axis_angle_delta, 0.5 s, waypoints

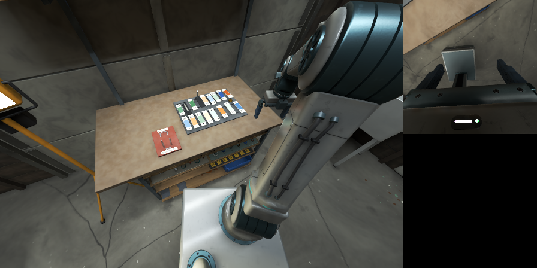R 441 -174 315, 0 0 -100, 0 -100 0, 110. Base. Camera -7 148 795, 59 -2 -81, -3 -100 0

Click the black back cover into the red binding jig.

position: 0.2 0.0 -0.1; rotation: 0.02 0.99 0.10 0.2
base: 8.5 0.0 -0.1
